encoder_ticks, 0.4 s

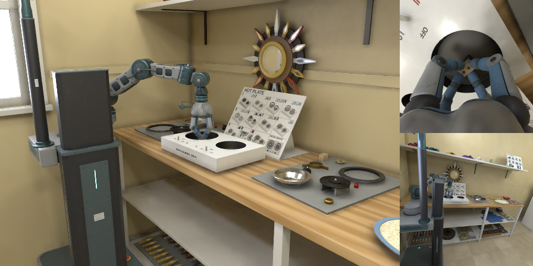R joints 88 51 50 56 1 73 -53, -323 -497 71, 0 0 -100, 4 -100 0, 17, tips 0 -18 155, 24 0 156, 0 18 155, -23 0 156. Torso joints 588. Base. Camera -1688 442 505, 80 -54 -25, -56 -83 -2
3052,2629,2621,2686,2057,2884,1449,17,0,-18,155,24,0,156,0,18,155,-23,0,156,588,0,0,2048

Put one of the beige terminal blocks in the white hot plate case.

3057,2623,2627,2681,2058,2884,1449,2,0,-13,152,-1,-3,143,2,11,151,0,-3,143,588,0,0,2048
